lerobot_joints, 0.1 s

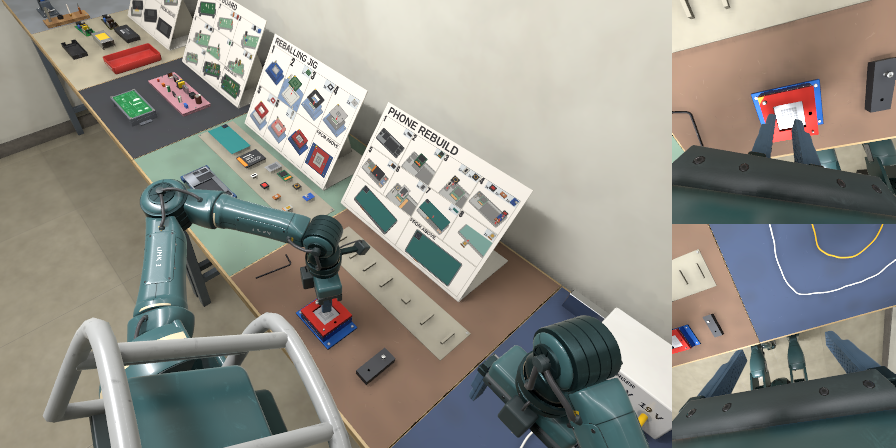R joints 114 34 -74 97 -64 115 -108, 393 -139 272, 0 0 -100, 0 -100 0, 110. L joints 112 67 -106 121 -81 89 -149, 381 278 68, 1 0 -100, -37 -93 0, 24. Torso joints 256. Base. Camera 74 -171 890, 41 55 -73, 81 -59 1
{"right_j1.pos": 114.1, "right_j2.pos": 34.2, "right_j3.pos": -74.2, "right_j4.pos": 97.2, "right_j5.pos": -64.2, "right_j6.pos": 115.1, "right_j7.pos": -108.3, "right_grip.pos": 100, "left_j1.pos": 111.7, "left_j2.pos": 66.6, "left_j3.pos": -106.1, "left_j4.pos": 120.8, "left_j5.pos": -81.1, "left_j6.pos": 88.7, "left_j7.pos": -148.7, "left_grip.pos": 22, "t1.pos": 255.7, "forward.pos": 0.0, "left.pos": 0.0, "turn_left.pos": 0.0}

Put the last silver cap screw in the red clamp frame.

{"right_j1.pos": 114.3, "right_j2.pos": 34.1, "right_j3.pos": -74.1, "right_j4.pos": 96.9, "right_j5.pos": -64.1, "right_j6.pos": 115.3, "right_j7.pos": -108.3, "right_grip.pos": 100, "left_j1.pos": 113.8, "left_j2.pos": 61.3, "left_j3.pos": -108.4, "left_j4.pos": 119.9, "left_j5.pos": -79.0, "left_j6.pos": 86.3, "left_j7.pos": -123.3, "left_grip.pos": 22, "t1.pos": 253.9, "forward.pos": -0.2, "left.pos": 0.0, "turn_left.pos": 0.0}
